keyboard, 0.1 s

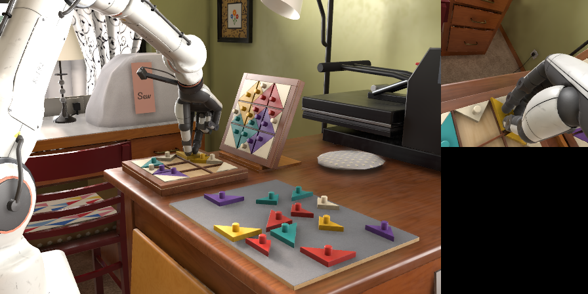R -87 314 1245, -6 100 0, 25 2 97, 1, tips 21 55 177, 34 77 178, 9 78 178, -15 61 80, -31 59 73. Camera 371, 0 24 97, 100 0 0

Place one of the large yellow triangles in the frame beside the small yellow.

> d2 x1
